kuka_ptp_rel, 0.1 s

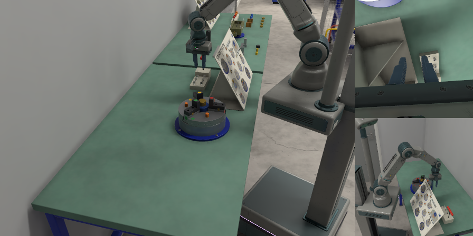R joints -19 29 16 103 -22 54 -61, 501 221 1041, 5 -17 -98, 95 30 0, 28. Torso joints 595. Base. Camera -357 1365 1679, 56 -62 -55, -76 -65 -4

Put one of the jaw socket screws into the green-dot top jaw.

PTP_REL {A1 1.27, A2 1.39, A3 -0.71, A4 0.12, A5 -1.85, A6 -1.55, A7 -2.35}
